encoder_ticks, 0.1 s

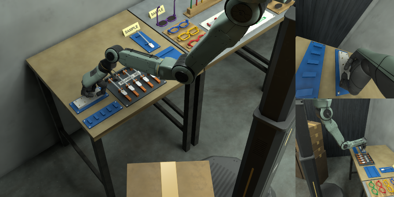R joints -11 22 67 24 -60 -42, 672 198 13, 0 0 -100, 69 72 0, 3, tips 22 41 129, 24 72 131, 8 53 90, -13 48 79. Torso joints 741. Base. Camera -288 944 1324, 43 -50 -75, -80 -60 -5
1928,2302,2809,2316,1367,1568,3,22,41,129,24,72,131,8,53,90,-13,48,79,741,0,0,2048

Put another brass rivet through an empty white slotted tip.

1928,2302,2809,2316,1367,1569,0,22,45,129,24,68,131,8,53,90,-13,48,79,741,0,0,2048
